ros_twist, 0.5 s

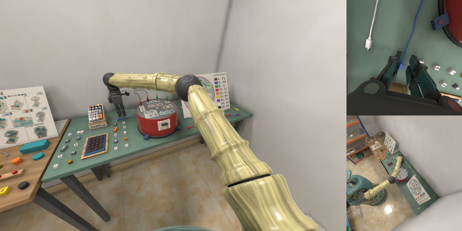R 898 107 55, -1 -2 -100, -99 -10 1, 21. Base. Head -18 34. Camera 135 -28 495, 79 -26 -56, -31 -95 0

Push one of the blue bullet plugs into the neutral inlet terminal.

twist: {linear: {x: 0.001, y: 0.001, z: -0.030}, angular: {x: 0.02, y: -0.01, z: -0.02}}
gripper: {position: 0.021}
cmd_vel: {linear: {x: 0.000, y: 0.000}, angular: {z: 0.000}}
head: {pan: 0.00, tilt: 0.00}
